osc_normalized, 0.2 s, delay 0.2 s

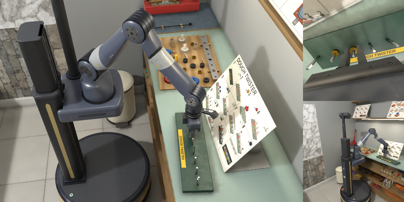R 455 -290 44, 0 1 -100, -9 -100 -1, 21. Base. Camera 192 -1176 1162, 7 70 -71, 99 -12 -2

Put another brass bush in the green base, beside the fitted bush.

[0.000, -0.007, -0.025, 0.000, 0.000, 0.000, 0.69, 0.000, 0.000, 0.000]
